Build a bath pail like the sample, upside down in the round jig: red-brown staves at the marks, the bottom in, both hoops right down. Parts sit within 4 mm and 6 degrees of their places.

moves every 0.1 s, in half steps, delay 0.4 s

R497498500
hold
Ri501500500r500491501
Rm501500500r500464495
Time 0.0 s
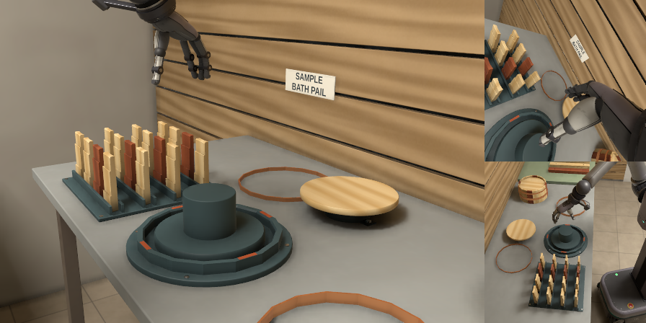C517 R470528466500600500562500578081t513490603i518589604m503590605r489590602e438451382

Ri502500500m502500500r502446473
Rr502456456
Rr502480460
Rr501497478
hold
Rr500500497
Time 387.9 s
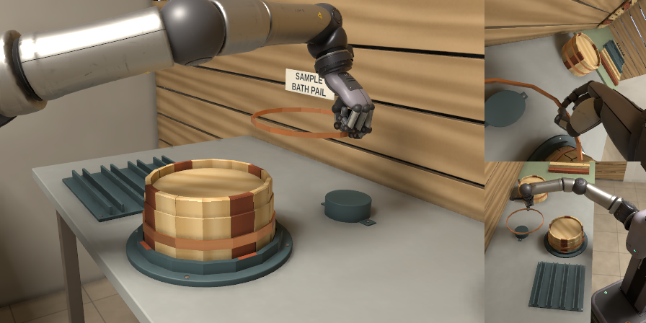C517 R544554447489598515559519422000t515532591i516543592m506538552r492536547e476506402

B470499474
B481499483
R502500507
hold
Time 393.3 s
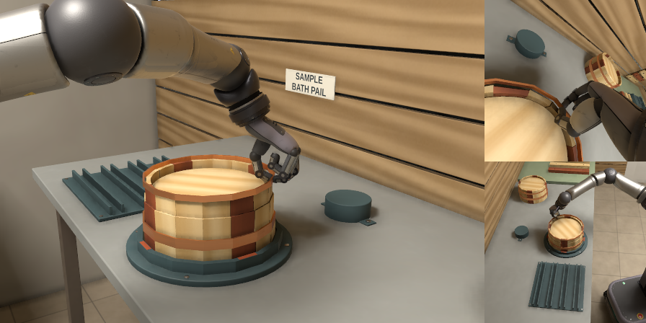C517 R511567439487599504598514488000t515532591i516543592m506538552r492536547e462506372

R498496499t500498500i499502500
R498494499t500497500i498503500
Rt500496500i499504500
R497492500t499491500i498510500m500499504r500499504
R497490500t499493500m500498506
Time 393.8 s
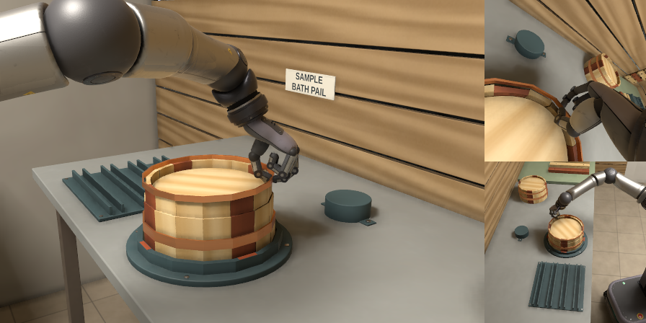C517 R511567439488599503599512488000t515531591i517544592m506538552r492536547e462506371

R499482502m500499507r500500505
R497476500t500499500m500500506r500499505
R497466500
R497462500m500500503r500499503
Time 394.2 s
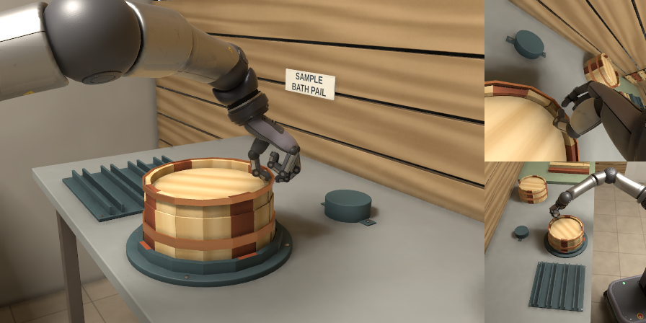C517 R511567439488599504598513488007t515525591i515552592m506537554r492535549e462506371

R498470499i500500499
hold
hold
R497498500
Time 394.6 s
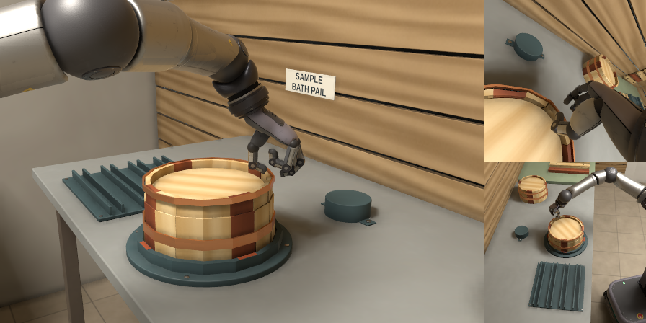C517 R511562439488599504599513488011t515523591i514556592m506537561r492534554e461504371

hold
Ri500500501
Rt500498503i499504505m500500503r500500501
Rt500489510i500514512m499504518r500499511
Rt499477513i501526512m498523536r499507532
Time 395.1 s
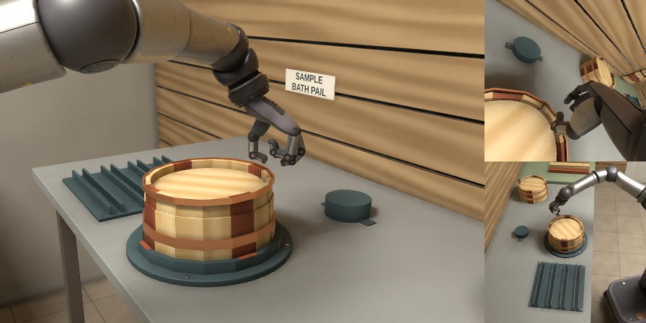C517 R511560439488599504598513488011t515523591i514556591m506536562r492534555e461503371

Rt500472510i502528507m498544538r497537545
Rt499478503i504518501m499545524r498552535
Rt499488499i503508499m500533507r499545515
Rt498494499m500516500r500526500
Rr500512498
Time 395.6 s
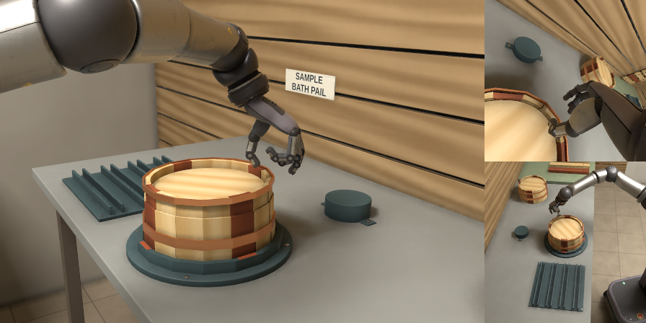C517 R511560439488599504598513488053t514502604i515581605m503555598r491540588e461503371

hold
hold
R485496516497484500500
R472494529496470499500
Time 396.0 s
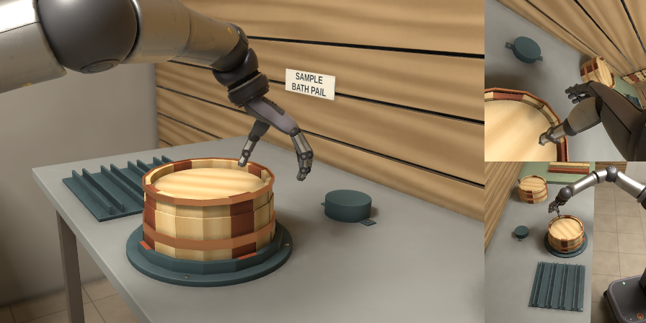C517 R511560439488599504598513488081t513489603i517589604m503589605r489587603e461503371

R462494541497458497500
R459494542498456496500
R459494542501454496500e503504500
R459494542501456496500
